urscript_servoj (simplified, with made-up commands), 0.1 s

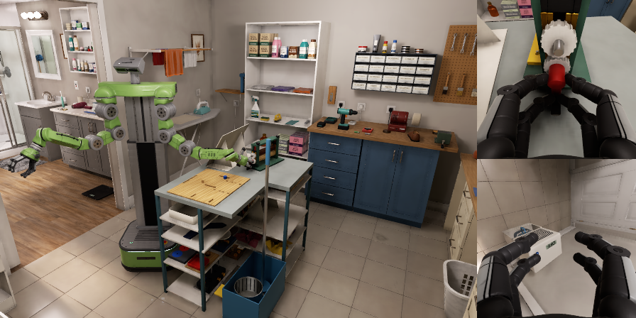R joints 38 -15 83 52 26 -88 26, 546 -553 194, 56 -43 -70, 56 -43 71, 53, tips 19 -34 146, 18 35 146, -18 35 146, -18 -34 146. L joints 72 0 49 46 100 86 -42, 65 777 51, -63 58 -52, 67 74 0, 18, tips 19 17 146, 18 -17 146, -18 -9 147, -18 9 147. Torso joints 679. Base. Camera 2202 640 896, -94 2 -35, 2 100 1
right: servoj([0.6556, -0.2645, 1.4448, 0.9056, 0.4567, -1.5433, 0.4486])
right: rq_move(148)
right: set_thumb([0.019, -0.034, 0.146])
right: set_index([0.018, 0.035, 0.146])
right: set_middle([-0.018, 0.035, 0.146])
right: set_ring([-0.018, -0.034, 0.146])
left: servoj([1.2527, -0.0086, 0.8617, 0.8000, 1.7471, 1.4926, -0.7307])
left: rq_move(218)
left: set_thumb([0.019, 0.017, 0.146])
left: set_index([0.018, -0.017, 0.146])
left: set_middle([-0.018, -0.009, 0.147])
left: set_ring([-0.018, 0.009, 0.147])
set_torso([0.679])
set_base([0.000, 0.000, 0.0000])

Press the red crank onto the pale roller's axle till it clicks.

right: servoj([0.6550, -0.2616, 1.4427, 0.9031, 0.4557, -1.5423, 0.4486])
right: rq_move(147)
left: servoj([1.2474, -0.0125, 0.8628, 0.8023, 1.7403, 1.4983, -0.7274])
left: rq_move(247)
left: set_thumb([0.019, -0.006, 0.135])
left: set_index([0.018, 0.017, 0.128])
left: set_middle([-0.018, 0.026, 0.124])
left: set_ring([-0.018, -0.025, 0.124])
set_base([0.000, 0.000, -0.0006])
